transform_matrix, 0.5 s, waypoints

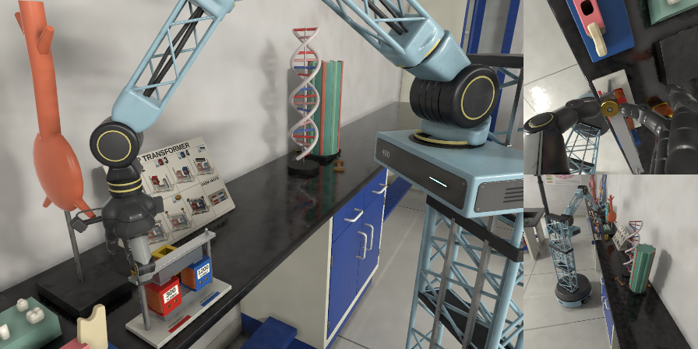R 772 69 161, 0 -1 -100, 37 -93 1, 29, tips 0 -28 157, 30 98 175, 0 24 160, -30 104 173. Base. Camera 632 738 594, -17 -93 -34, -98 18 -2
matrix: 0.930 0.368 0.003 0.772 0.368 -0.930 -0.005 0.069 0.001 0.006 -1.000 0.161; gripper: 0.029; thumb: 0.000 -0.028 0.157; index: 0.030 0.098 0.175; middle: 0.000 0.024 0.160; ring: -0.030 0.104 0.173
base: 0.000 0.000 0.000

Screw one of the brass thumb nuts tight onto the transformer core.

matrix: 0.115 0.993 0.009 0.772 0.993 -0.115 -0.002 0.069 -0.001 0.009 -1.000 0.161; gripper: 0.036; thumb: 0.000 -0.031 0.157; index: 0.030 0.124 0.158; middle: 0.000 0.029 0.160; ring: -0.030 0.119 0.162
